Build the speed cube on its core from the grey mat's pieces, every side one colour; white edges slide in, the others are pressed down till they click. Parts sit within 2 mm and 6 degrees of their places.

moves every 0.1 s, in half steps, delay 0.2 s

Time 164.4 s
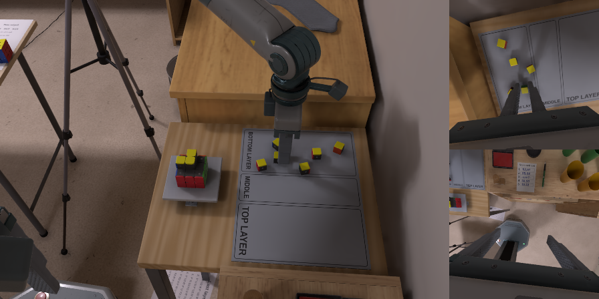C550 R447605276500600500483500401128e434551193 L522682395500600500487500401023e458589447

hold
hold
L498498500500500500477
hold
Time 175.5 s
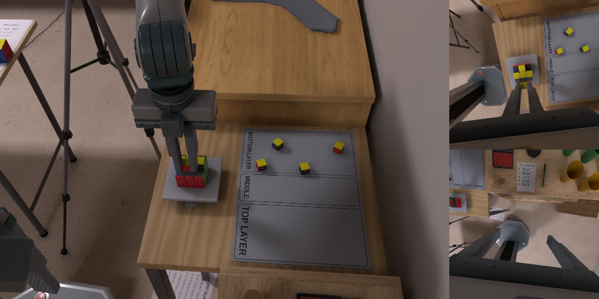C550 R447605276500600500483500401128e434551193 L474661373500600500600500491017e452584455

hold
hold
hold
L498504502
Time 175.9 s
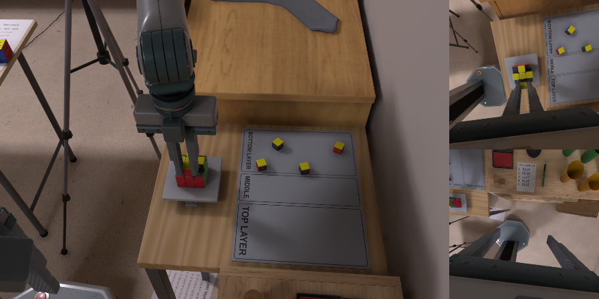C550 R447605276500600500483500401128e434551193 L474664374500600500600500491017e452585455

L498508504
L499510506
L499510506
L498508504
L498508502
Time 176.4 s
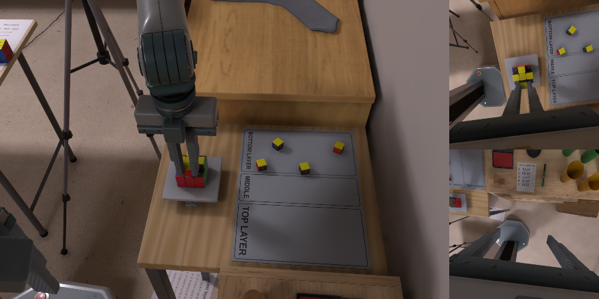C550 R447605276500600500483500401128e434551193 L474665374500600500600500491017e452586455

L498508500
L498510500
L498512500
L498512500
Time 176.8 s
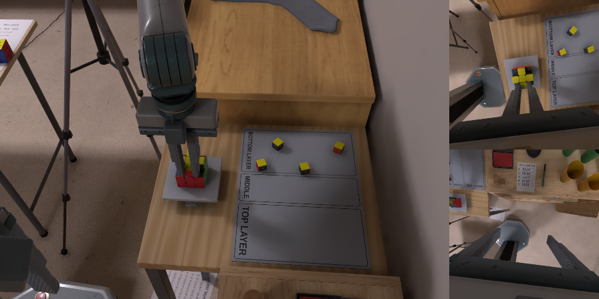C550 R447605276500600500483500401128e434551193 L474667375500600500600500491017e451587456

hold
L498512500
hold
hold
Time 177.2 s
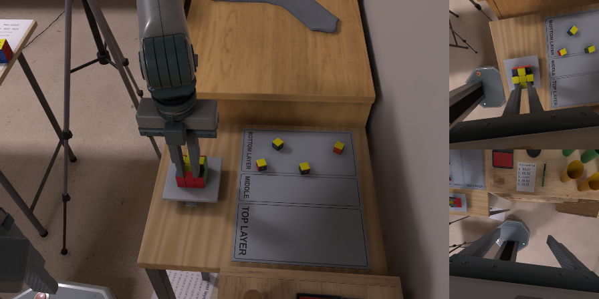C550 R446605276500600500483500401128e434551193 L474667375500600500600500491017e451587455

L498504500
L498500500500500500510
L498498500500500500509
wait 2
L496494498
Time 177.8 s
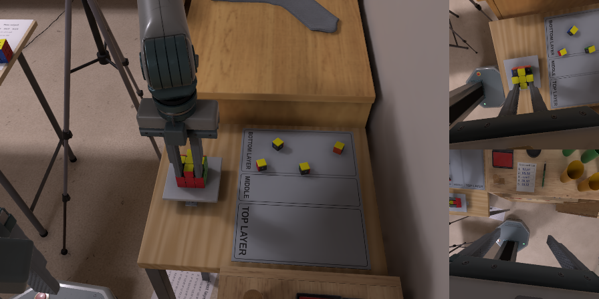C550 R447605276500600500483500401128e434551193 L474668375500600500600500491026e451587455

L496492498
L498486498
L498476498
L500466500
